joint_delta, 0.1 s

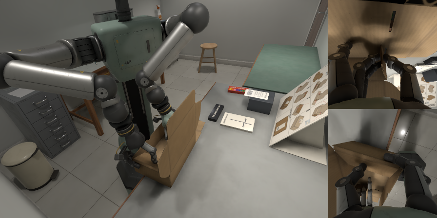R joints 108 48 -116 117 -62 1 -69, 506 -198 855, 15 15 -98, -67 -71 -21, 100, tips 0 -48 145, 23 12 144, 0 69 146, -23 50 147. L joints 111 -12 -125 109 -72 -3 145, 456 20 814, 36 29 -89, -50 86 8, 0, tips 0 9 141, 23 -75 146, 0 -6 145, -23 -1 145. Torso joints 658. Base. Camera 938 -312 1388, -72 38 -58, 52 85 -9

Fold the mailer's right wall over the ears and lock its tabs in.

R497451492458478535438503t500498500i500500500m500499500r500511499 L489495492490504504496500t500486493i500503502m500514494r500510496 B500500500
